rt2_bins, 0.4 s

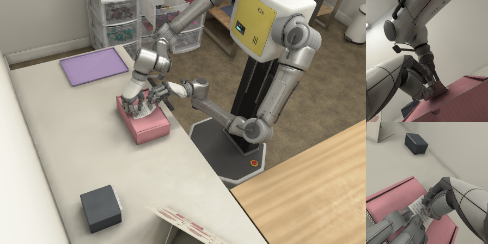R 649 -2 92, -17 4 -98, 94 31 -15, 6, tips 17 39 134, 25 62 136, 6 61 135, -11 62 131. L 578 -4 123, 86 -6 -50, -50 2 -86, 17, tips 16 -32 134, 25 -66 136, 7 -66 135, -11 -67 131. Base. Camera 1047 842 1095, -41 -52 -75, -86 50 11

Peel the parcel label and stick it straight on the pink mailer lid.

0 128 128 128 128 128 128 220 128 128 128 129 128 128 128 128 128 128 128 128 117 128 129 128 128 128 213 128 128 128 128 128 128 128 128 128 128 128 128 128 128 128
